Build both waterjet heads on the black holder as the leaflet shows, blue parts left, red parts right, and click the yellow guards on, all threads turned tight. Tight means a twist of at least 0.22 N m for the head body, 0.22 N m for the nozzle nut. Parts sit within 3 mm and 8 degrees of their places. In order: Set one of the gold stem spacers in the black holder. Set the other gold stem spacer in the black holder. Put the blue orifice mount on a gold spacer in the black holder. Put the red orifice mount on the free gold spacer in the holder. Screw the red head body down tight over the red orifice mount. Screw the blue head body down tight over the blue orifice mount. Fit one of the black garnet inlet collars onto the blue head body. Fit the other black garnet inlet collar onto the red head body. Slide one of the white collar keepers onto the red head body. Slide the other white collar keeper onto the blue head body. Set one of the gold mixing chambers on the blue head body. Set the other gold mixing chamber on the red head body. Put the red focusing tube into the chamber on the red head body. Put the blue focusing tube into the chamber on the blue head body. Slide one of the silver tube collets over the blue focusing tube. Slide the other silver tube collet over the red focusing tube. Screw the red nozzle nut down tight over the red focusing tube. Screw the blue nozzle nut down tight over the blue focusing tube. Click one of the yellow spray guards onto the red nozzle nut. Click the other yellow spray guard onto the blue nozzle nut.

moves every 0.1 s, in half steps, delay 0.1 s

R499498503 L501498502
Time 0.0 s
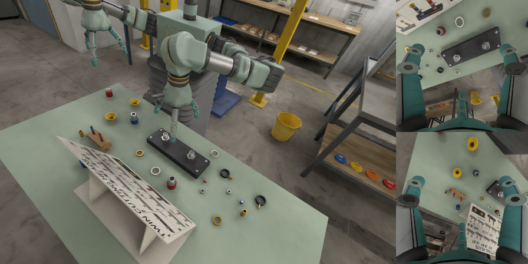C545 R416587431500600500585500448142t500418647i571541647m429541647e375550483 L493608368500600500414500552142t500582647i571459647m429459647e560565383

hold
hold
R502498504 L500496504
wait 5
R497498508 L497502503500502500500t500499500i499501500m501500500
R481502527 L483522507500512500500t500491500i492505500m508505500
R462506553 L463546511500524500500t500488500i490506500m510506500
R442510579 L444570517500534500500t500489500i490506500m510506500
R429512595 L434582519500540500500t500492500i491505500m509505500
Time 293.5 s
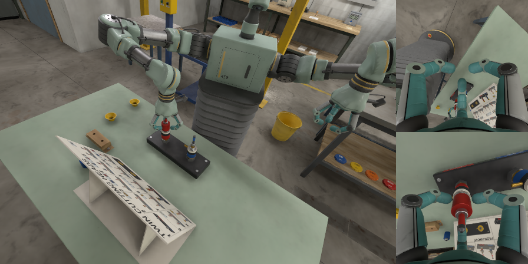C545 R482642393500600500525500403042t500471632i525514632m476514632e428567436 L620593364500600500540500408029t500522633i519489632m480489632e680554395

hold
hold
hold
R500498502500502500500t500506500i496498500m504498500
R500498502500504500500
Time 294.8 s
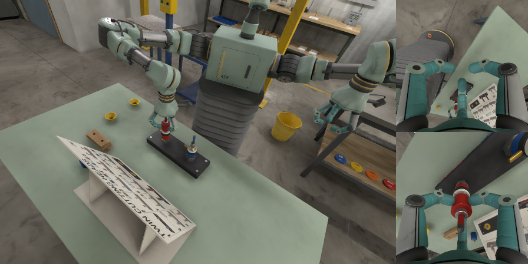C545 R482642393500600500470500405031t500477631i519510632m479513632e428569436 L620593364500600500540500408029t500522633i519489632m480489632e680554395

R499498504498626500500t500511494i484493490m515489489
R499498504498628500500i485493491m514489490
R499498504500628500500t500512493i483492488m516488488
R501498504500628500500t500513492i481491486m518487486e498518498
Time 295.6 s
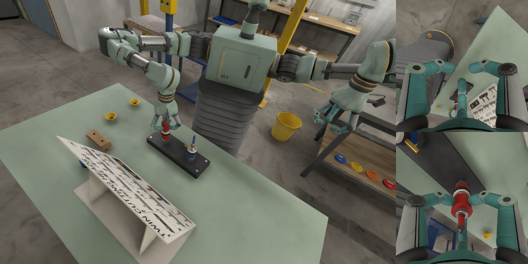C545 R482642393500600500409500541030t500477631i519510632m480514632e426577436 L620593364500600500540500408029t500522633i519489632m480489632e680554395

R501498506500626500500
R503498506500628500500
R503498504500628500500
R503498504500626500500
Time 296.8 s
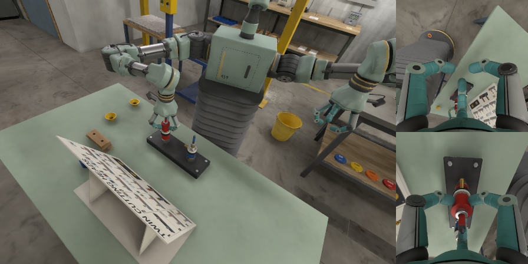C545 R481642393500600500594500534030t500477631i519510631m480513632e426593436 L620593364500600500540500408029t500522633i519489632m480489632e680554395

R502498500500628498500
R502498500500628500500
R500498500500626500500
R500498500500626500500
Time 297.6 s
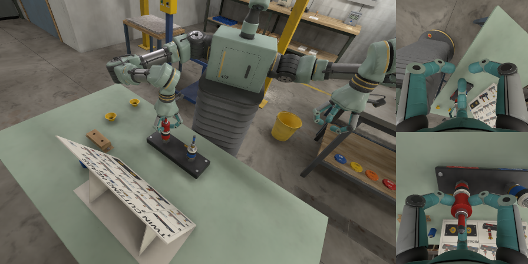C545 R482642393500600500535500406030t500477631i518510632m480513632e429605434 L620593364500600500540500408029t500522633i519489632m480489632e680554395

Rt500513492i482493488m518486486
R498498502t500514492i481492487m518486485
Rt500513492i482493488m518486486
R498498502500498500500t500508495i488496493m512490491
R498498502500496500500t500503499i496498498m505496498
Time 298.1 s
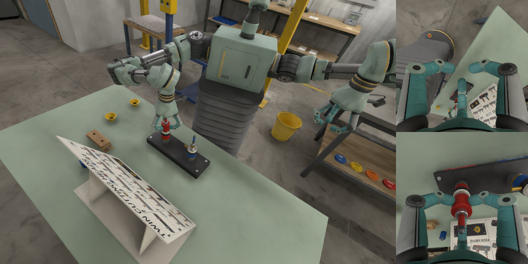C545 R482642393500600500525500403030t500477632i518510632m480513632e430606434 L620593364500600500540500408029t500522633i519489632m480489632e680554395

R498498502500494500500t500499500i501500500m499500500
R498498502500494500500t500498500i502501500m498501500
R498498502500486498500t500497500i503502500m497502500
R498498502500452498500t500496500i503502500m497502500
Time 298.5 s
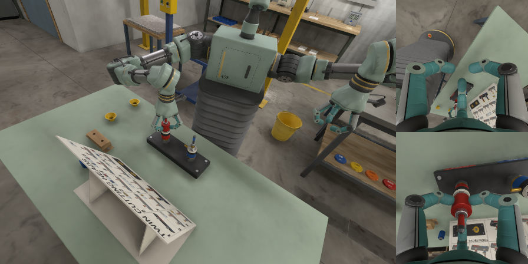C545 R482642393499600500527500404033t500476632i520511632m478513632e430606434 L620593364500600500540500408029t500522633i519489632m480489632e680554395

R498498502500412500500
R500498502498384500500i503502500
R500498502500374500500m499500500
R500498502500374500500
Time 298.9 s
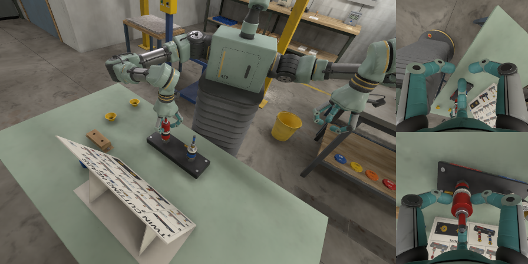C545 R482643393500600500566500425040t500472632i523513632m476515633e428602435 L620593364500600500540500408029t500522633i519489632m480489632e680554395

R498498502500374500500t500499501
R501498504500374500500
R501498504500372500500
R501496504500372500500i501501501
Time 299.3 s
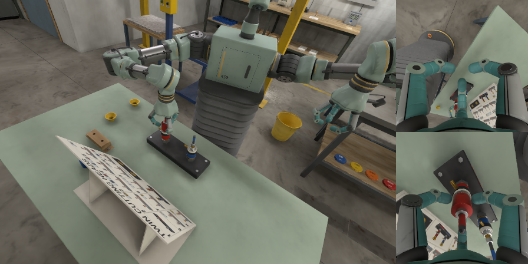C545 R482643393500600500600500495042t500471633i524514632m475515633e427596436 L620593364500600500540500408029t500522633i519489632m480489632e680554395

R500496502500372500500
R500496502500374500500
R498498502500374500500
R498498502500374500500
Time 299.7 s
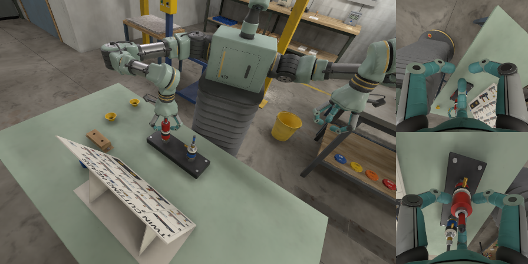C545 R482642393500600500573500568043t500471633i525514633m475515633e426590436 L620593364500600500540500408029t500522633i519489632m480489632e680554395

R498498502500374500500
R500498502500372500500
R500498502500372500500
R500498502500372500500
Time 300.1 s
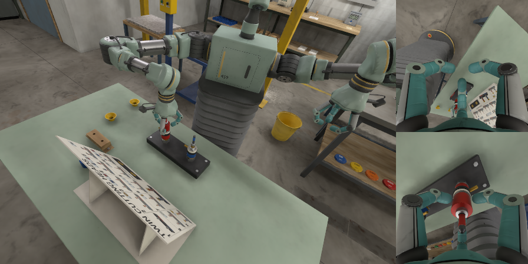C545 R482643393500600500503500600043t500471633i525515633m475515633e426584436 L620593364500600500540500408029t500522633i519489632m480489632e680554395

R500498502500374500500
R500498502500374500500
R500496502500374500500
R498496502500372500500
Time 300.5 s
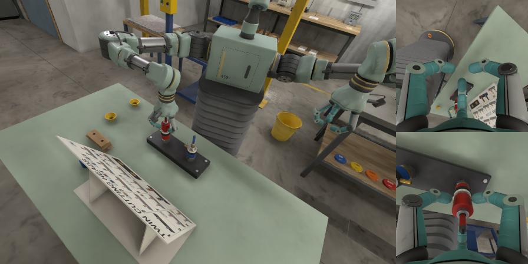C545 R482643393500600500430500572043t500471633i525515633m475515633e426580436 L620593364500600500540500408029t500522633i519489632m480489632e680554395

R498498502500372500500
R498498502500372500500
R500498502500374500500
R501498504500374500500
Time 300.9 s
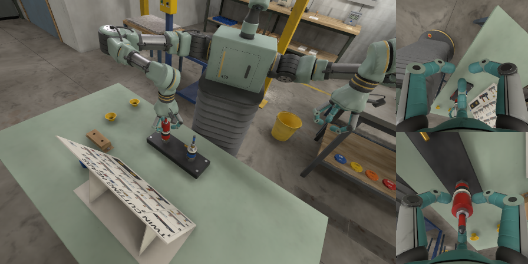C545 R482643393500600500400500500043t500471633i525515633m475515633e427575436 L620593364500600500540500408029t500522633i519489632m480489632e680554395

R500498502500374500500
R500498502500372500500
R500498502500372500500
R498498502500372500500
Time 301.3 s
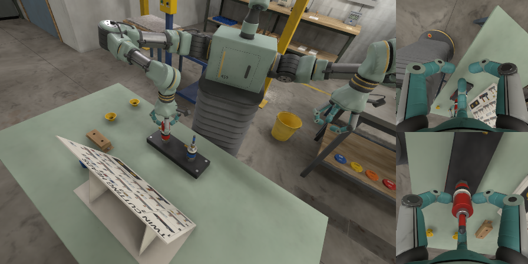C545 R482643393500600500430500429043t500471633i525515633m475515633e427571436 L620593364500600500540500408029t500522633i519489632m480489632e680554395

R500498502500374500500
R498496502500374500500
R500498502500380500500
R500496502500416500500
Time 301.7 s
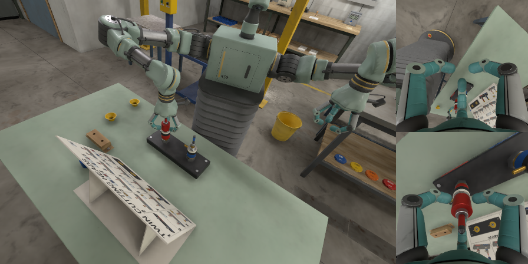C545 R482643393500600500502500400043t500471633i525515633m475515633e428567436 L620593364500600500540500408029t500522633i519489632m480489632e680554395

R500498502
hold
hold
hold
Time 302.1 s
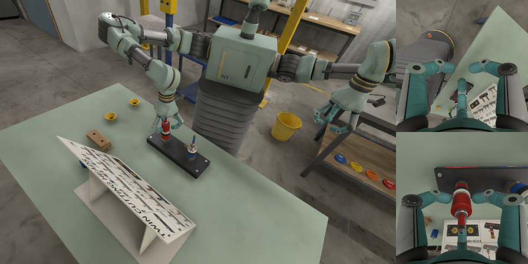C545 R482642393500600500538500408043t500471633i525515633m475515633e428565436 L620593364500600500540500408029t500522633i519489632m480489632e680554395

R499498504500502500500t500506500i495497500m504497500
R499498504500504500500
R498498502500506500500m504497500
R500498502500514500500t500503500i495497500m504497500
R500498502500548500500t500498500i495497500m500499500
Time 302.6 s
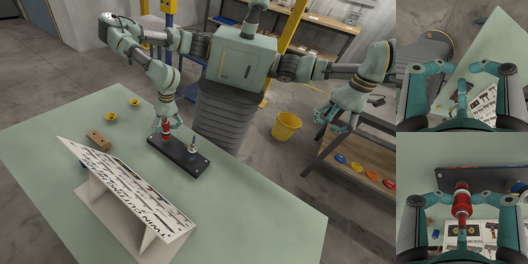C545 R482643393500600500536500407034t500476633i521512633m478513633e428565436 L620593364500600500540500408029t500522633i519489632m480489632e680554395

R500498502500588500500t500502498i495497497m504497497
R498498502500616500500t500508494i488494491m513492491
R498498502500626500500t500515491i481490484m520488485
R499498504500626500500t500515491i480490484m521487484
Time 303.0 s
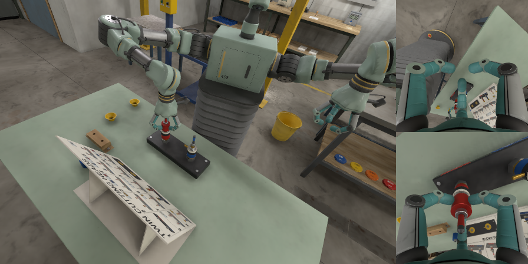C545 R482643393500600500492500400030t500476632i519510632m479513632e428568436 L620593364500600500540500408029t500522633i519489632m480489632e680554395

R499496504500626500500m520487485
R501496504498628500500
R501496504498628500500
R501496504498628500500
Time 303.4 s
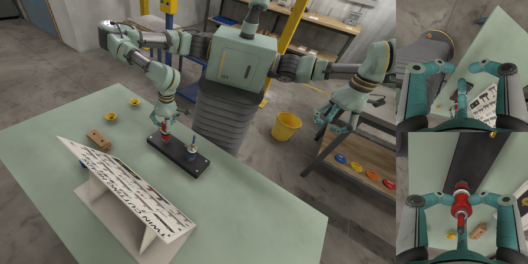C545 R482643393500600500424500436030t500477632i519510632m480513632e427572436 L620593364500600500540500408029t500522633i519489632m480489632e680554395

R501496504500626500500
R501496506500626500500
R501496506498626500500
R501496506498628500500
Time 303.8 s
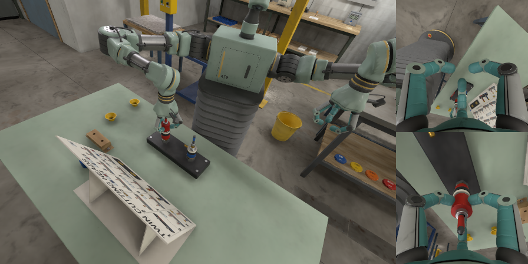C545 R482643393500600500400500509030t500477632i519510632m480513632e426576436 L620593364500600500540500408029t500522633i519489632m480489632e680554395

R503496506500628500500
R503496504500626500500e501520496
R503496504500626500500
R503496504500626500500
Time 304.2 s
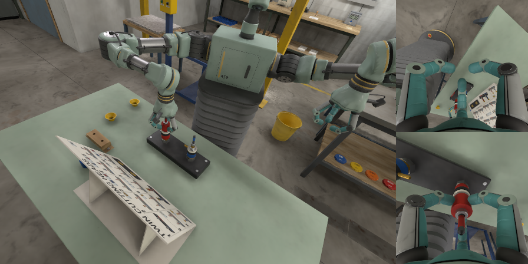C545 R481643393500600500437500578030t500477632i519509632m480513632e426581436 L620593364500600500540500408029t500522633i519489632m480489632e680554395

R503496504500626500500
R503496504500626500500i479491484m519486484
R503496504500626500500
R502496502500628500500
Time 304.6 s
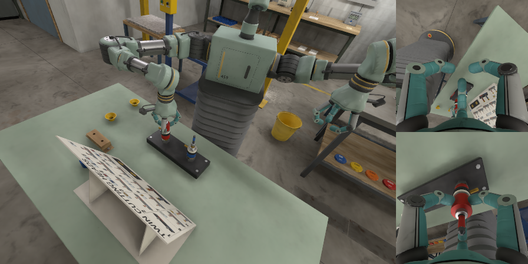C545 R481643393500600500501500600030t500477632i519509632m480513632e426586436 L620593364500600500540500408029t500522633i519489632m480489632e680554395

R502496502500628500500
R502496502500626500500
R502496502500626500500
R502496502500626500500
